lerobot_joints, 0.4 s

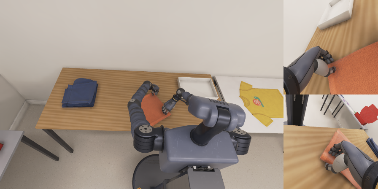R joints 51 14 -67 60 90 -81 -94, 483 -26 20, -2 1 -100, -63 78 2, 37, tips 15 21 124, 21 73 126, 4 73 125, -12 73 121, -28 75 109. L joints 59 13 -70 37 88 -41 -42, 683 87 20, 1 -1 -100, -63 78 -2, 19, tips 15 -30 124, 21 -64 125, 4 -64 125, -12 -64 122, -28 -66 109. Torso joints 775. Base. Camera -177 284 1152, 60 -5 -80, 1 -100 7
{"right_j1.pos": 50.6, "right_j2.pos": 14.3, "right_j3.pos": -66.7, "right_j4.pos": 60.1, "right_j5.pos": 90.3, "right_j6.pos": -81.4, "right_j7.pos": -94.3, "right_grip.pos": 39, "right_thumb_x.pos": 15.1, "right_thumb_y.pos": 21.0, "right_thumb_z.pos": 124.3, "right_index_x.pos": 21.0, "right_index_y.pos": 73.1, "right_index_z.pos": 125.6, "right_middle_x.pos": 3.8, "right_middle_y.pos": 73.3, "right_middle_z.pos": 124.9, "right_ring_x.pos": -12.4, "right_ring_y.pos": 73.5, "right_ring_z.pos": 121.2, "right_little_x.pos": -27.7, "right_little_y.pos": 74.6, "right_little_z.pos": 109.0, "left_j1.pos": 58.8, "left_j2.pos": 13.0, "left_j3.pos": -70.4, "left_j4.pos": 37.5, "left_j5.pos": 87.7, "left_j6.pos": -41.4, "left_j7.pos": -42.2, "left_grip.pos": 20, "left_thumb_x.pos": 15.1, "left_thumb_y.pos": -29.5, "left_thumb_z.pos": 124.5, "left_index_x.pos": 20.9, "left_index_y.pos": -64.1, "left_index_z.pos": 125.1, "left_middle_x.pos": 4.2, "left_middle_y.pos": -63.5, "left_middle_z.pos": 125.5, "left_ring_x.pos": -12.4, "left_ring_y.pos": -63.7, "left_ring_z.pos": 121.5, "left_little_x.pos": -27.6, "left_little_y.pos": -65.9, "left_little_z.pos": 108.9, "t1.pos": 775.4, "forward.pos": 0.0, "left.pos": 0.0, "turn_left.pos": 0.0}

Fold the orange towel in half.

{"right_j1.pos": 50.8, "right_j2.pos": 14.3, "right_j3.pos": -66.6, "right_j4.pos": 59.0, "right_j5.pos": 90.3, "right_j6.pos": -81.7, "right_j7.pos": -95.2, "right_grip.pos": 25, "right_thumb_x.pos": 15.2, "right_thumb_y.pos": 26.7, "right_thumb_z.pos": 124.2, "right_index_x.pos": 21.1, "right_index_y.pos": 64.0, "right_index_z.pos": 124.7, "right_middle_x.pos": 3.8, "right_middle_y.pos": 66.8, "right_middle_z.pos": 124.8, "right_ring_x.pos": -12.4, "right_ring_y.pos": 67.1, "right_ring_z.pos": 121.2, "right_little_x.pos": -27.8, "right_little_y.pos": 66.3, "right_little_z.pos": 109.0, "left_j1.pos": 58.9, "left_j2.pos": 12.1, "left_j3.pos": -70.0, "left_j4.pos": 35.9, "left_j5.pos": 88.2, "left_j6.pos": -41.5, "left_j7.pos": -43.3, "left_grip.pos": 6, "left_thumb_x.pos": 15.0, "left_thumb_y.pos": -37.2, "left_thumb_z.pos": 124.6, "left_index_x.pos": 20.9, "left_index_y.pos": -58.6, "left_index_z.pos": 125.1, "left_middle_x.pos": 4.2, "left_middle_y.pos": -55.0, "left_middle_z.pos": 125.5, "left_ring_x.pos": -12.4, "left_ring_y.pos": -55.5, "left_ring_z.pos": 121.5, "left_little_x.pos": -27.6, "left_little_y.pos": -59.2, "left_little_z.pos": 108.9, "t1.pos": 775.1, "forward.pos": 0.0, "left.pos": 0.0, "turn_left.pos": 0.0}
